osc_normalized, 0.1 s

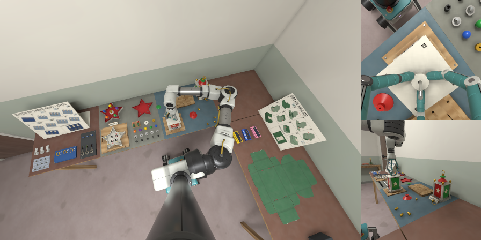R 436 -65 176, 1 1 -100, 94 35 1, 25, tips 0 -19 199, 15 8 199, -17 10 199. Base. Camera 40 -22 1134, 35 -10 -93, -28 -96 0

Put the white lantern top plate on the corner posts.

[0.000, 0.001, -0.018, 0.000, 0.000, 0.000, 0.88, 0.000, 0.000, 0.000, 0.000, 0.000, 0.000, 0.000, 0.000, 0.000, 0.000, 0.000, 0.000]
